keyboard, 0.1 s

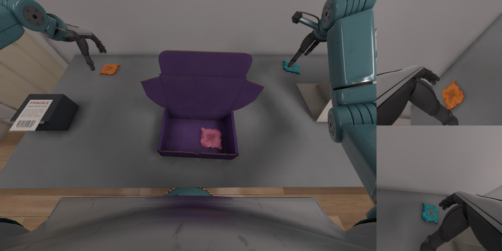R 446 328 477, 1 100 5, 75 -4 66, 96, tips 15 -9 124, 21 102 125, 4 103 126. L -375 336 484, 0 100 1, -7 1 -100, 96, tips 15 9 124, 21 -102 125, 4 -102 125. Base. Head 0 63. Camera 1174, 0 89 45, 100 0 0

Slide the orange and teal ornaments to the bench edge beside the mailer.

R> d5 f4 w9 k1 e4 x1 L> a1 f1 q1
